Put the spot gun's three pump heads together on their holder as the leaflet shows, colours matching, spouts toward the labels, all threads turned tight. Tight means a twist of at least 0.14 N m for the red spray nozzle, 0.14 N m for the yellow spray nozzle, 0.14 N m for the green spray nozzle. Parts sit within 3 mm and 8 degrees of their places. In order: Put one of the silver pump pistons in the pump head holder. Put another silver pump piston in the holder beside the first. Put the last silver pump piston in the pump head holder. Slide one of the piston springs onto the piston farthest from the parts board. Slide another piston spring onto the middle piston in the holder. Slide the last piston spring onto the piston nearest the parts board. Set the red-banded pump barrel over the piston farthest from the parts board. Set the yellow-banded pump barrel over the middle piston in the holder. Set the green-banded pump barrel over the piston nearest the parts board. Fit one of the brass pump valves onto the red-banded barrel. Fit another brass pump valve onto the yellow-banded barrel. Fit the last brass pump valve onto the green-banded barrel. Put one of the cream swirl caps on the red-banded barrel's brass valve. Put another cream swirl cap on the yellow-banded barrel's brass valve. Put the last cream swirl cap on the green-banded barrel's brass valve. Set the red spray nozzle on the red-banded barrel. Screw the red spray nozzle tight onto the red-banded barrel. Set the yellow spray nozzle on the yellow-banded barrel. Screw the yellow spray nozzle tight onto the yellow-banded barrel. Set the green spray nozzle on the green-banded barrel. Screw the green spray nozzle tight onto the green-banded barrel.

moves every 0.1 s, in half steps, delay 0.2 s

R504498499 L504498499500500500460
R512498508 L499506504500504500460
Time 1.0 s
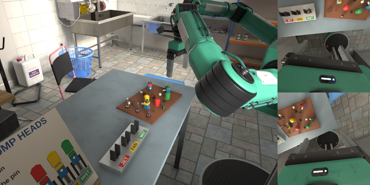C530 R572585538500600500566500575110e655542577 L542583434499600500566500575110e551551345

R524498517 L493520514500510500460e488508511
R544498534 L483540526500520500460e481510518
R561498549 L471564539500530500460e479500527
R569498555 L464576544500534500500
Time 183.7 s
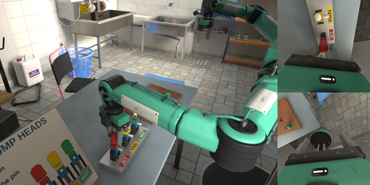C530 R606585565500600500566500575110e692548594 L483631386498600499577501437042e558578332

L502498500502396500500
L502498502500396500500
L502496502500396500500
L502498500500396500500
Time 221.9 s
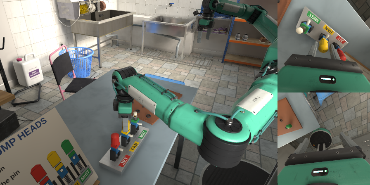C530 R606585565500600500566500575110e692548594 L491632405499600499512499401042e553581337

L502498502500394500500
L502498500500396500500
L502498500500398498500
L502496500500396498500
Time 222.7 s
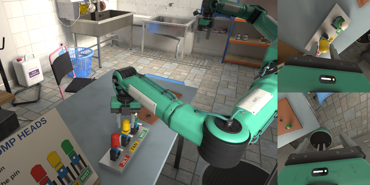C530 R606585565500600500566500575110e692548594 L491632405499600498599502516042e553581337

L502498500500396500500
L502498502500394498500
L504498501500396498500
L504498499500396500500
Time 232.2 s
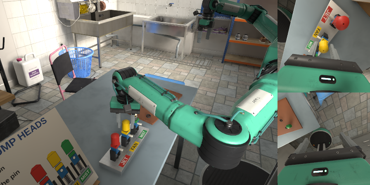C530 R606585565500600500566500575110e692547594 L491632405499600499401499486042e553582337

hold
hold
L502496500500502500483
hold
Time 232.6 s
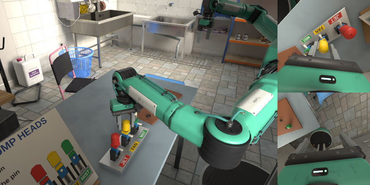C530 R606585565500600500566500575110e692547594 L491632405499600499406498465042e553582337

hold
hold
L502498502500516500500
L502498502500558500500
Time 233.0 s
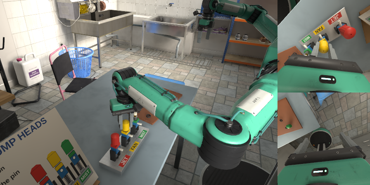C530 R606585565500600500566500575110e692547594 L491632405499600499406499466030e553582337

L504498499500592502500
L504498499500602502500
L504498499500604500500
L504498501500604500500
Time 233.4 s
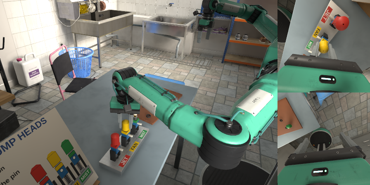C530 R606585565500600500566500575110e692547594 L491632405498600499401498515030e553582337

L504498501500604500500
L504498499500604500500
L504498499500604500500
L502498500500604500500
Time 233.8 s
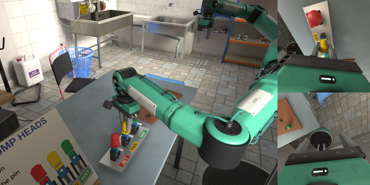C530 R606585565500600500566500575110e692547594 L491632405498600499442500582030e553582337

L502498500500604500500
L502498500500604500500
L504498499500604502500
L504498499500606502500e498500500
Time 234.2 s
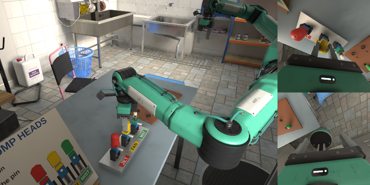C530 R606585565500600500566500575110e692547594 L491632405499600499518501598030e553582337

L502498498498604502500
L502498498498604502500
L502498498498606502500
L502498498498604502500
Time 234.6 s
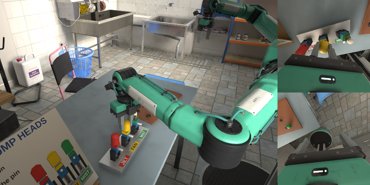C530 R606585565500600500566500575110e692547594 L491632406499600499584501555030e553582337

L502498498498604502500
L502498498498604502500
L502498498498604502500
L502498498500604502500
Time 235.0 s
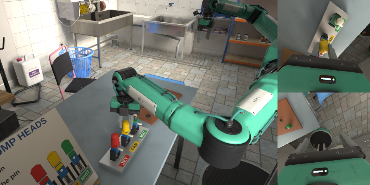C530 R606585565500600500566500575110e692547594 L491632406499600499597501478030e553582337

L502498498500604502500
L500498498498604502500
L500498498498604502500
L502498500500606502500
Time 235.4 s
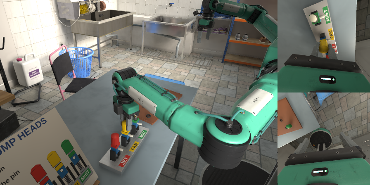C530 R606585565500600500566500575110e692547594 L491632405499600499551500414030e553582337

L502498500500606502500
L502498500500604502500
L502498500500586502500
L502498500500548502500
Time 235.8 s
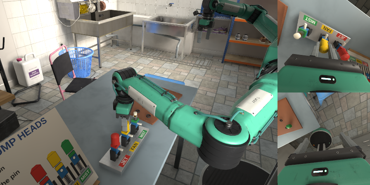C530 R606585565500600500566500575110e692547594 L491632405499600499474498404030e553582337

hold
hold
L502498500500500500512
hold
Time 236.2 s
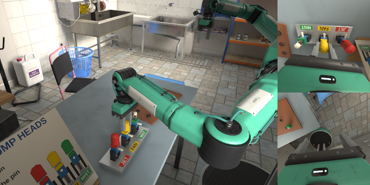C530 R606585565500600500566500575110e692547594 L491632405499600499446498416030e553582337

hold
hold
L504496499500496500500
L504496499500464500500
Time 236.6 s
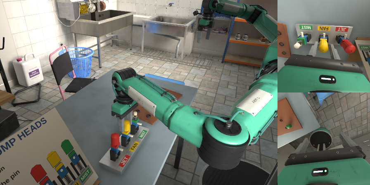C530 R606585565500600500566500575110e692547594 L491632405499600499445499416042e553582337

L502498500500422500500
L502498500498400500500
L502498500498396500500
L504498501500396500500
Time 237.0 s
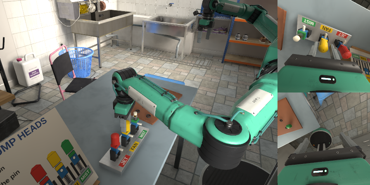C530 R606585565500600500566500575110e692547594 L491632405499600499492499400042e553582337

L504496501500396500500
L504496499500394500500e495500503
L502498500500396498500
L502496500500396500500
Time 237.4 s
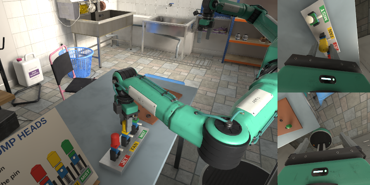C530 R606585565500600500566500575110e692547594 L491632405498600499559500419042e553582337

L502498500500396500500
L504498499500394500500
L504498501500396498500
L502496500500396498500
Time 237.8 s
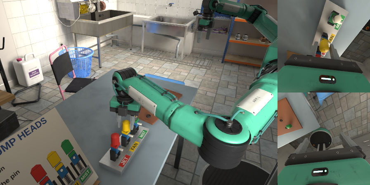C530 R606585565500600500566500575110e692547594 L491632405498600499599501487042e553581337

L502498500500396500500
L504498499500398500500
L504496499500396500500
L502496500500396498500
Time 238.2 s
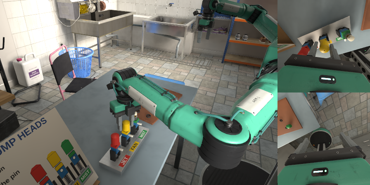C530 R606585565500600500566500575110e692547594 L491632405498600499578502562042e553582337

L502498502500396498500
L502498502500394500500
L504498499500394500500
L504496499500396500500
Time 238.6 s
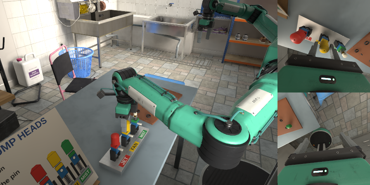C530 R606585565500600500566500575110e692547594 L491632405499600499510501599042e553582337

L502496500500396500500
L502498500500396498500
L502498500500396498500
L502498502500396500500
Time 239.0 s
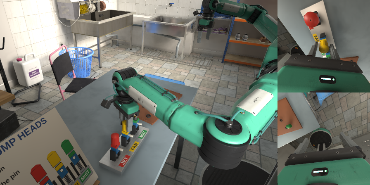C530 R606585565500600500566500575110e692547594 L491632405499600499435500576042e553582337

L504498501500396500500
L504498499500396500500
L502498500498400500500
L502496500498432500500
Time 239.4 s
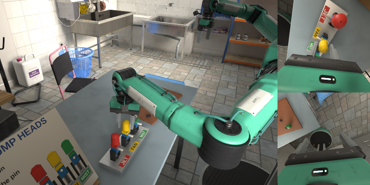C530 R606585565500600500566500575110e692547594 L491632405499600499400499505042e553582337

L504496499500474500500
hold
L502498500500500500484
hold
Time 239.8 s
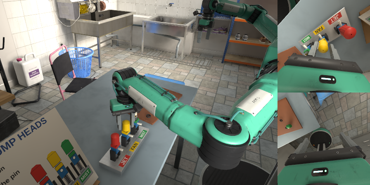C530 R606585565500600500566500575110e692547594 L491632405499600499406498466042e553582337

hold
hold
L504498499500504500500
L504498501500536502500
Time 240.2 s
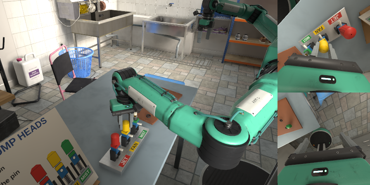C530 R606585565500600500566500575110e692547594 L491632405499600498406498466030e553582337

L502498502500576502500
L502498500500598500500
L502498500500604500500
L504498499500604500500
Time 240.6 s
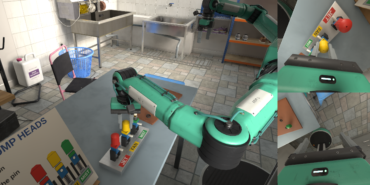C530 R606585565500600500566500575110e692547594 L491632405498600498400499504030e553582337

L504498499500604500500
L504498499500602500500e496498501
L504498499500602500500
L504498499500604500500
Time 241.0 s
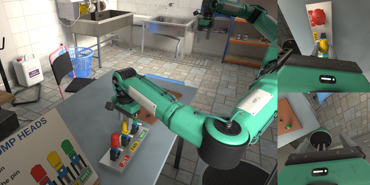C530 R606585565500600500566500575110e692547594 L491632405498600499433500574030e553582337

L502498500500604500500
L502498500500604500500
L502498498500602502500
L504498497500602502500
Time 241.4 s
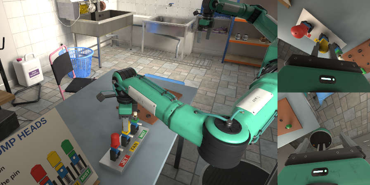C530 R606585565500600500566500575110e692547594 L491632406499600499506501600030e553581337

L502498498498604502500
L502498498498604502500
L502498498498602502500
L502498498498602502500
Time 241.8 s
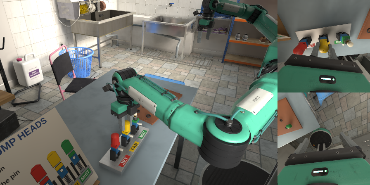C530 R606585565500600500566500575110e692547594 L491632406499600499576501565030e553581337

L502498498500604502500
L502498498500604502500
L502498498498600502500
L502498498498580502500
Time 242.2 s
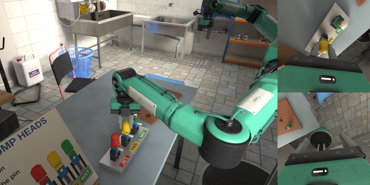C530 R606585565500600500566500575110e692547594 L491632405499600500600501492030e553581337

L502498498498556502500
L502498498498542502500
L502498500500538502500
L500496500500530500500
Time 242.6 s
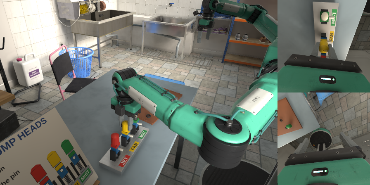C530 R606585565500600500566500575110e692547594 L491632405499600499581500441030e553581337

L500496500500520500500
L504498499500494502500
L504498499
hold
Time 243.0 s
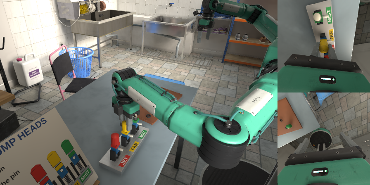C530 R606585565500600500566500575110e692547594 L491632405500600499569500428030e553582337

hold
hold
L502498500500500500511
hold
hold
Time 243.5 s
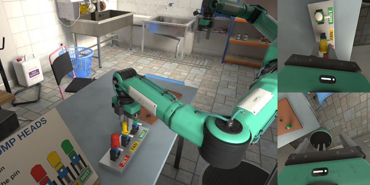C530 R606585565500600500566500575110e692547594 L491632405499600499573500431030e554581336

hold
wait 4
L504496501
hold
hold
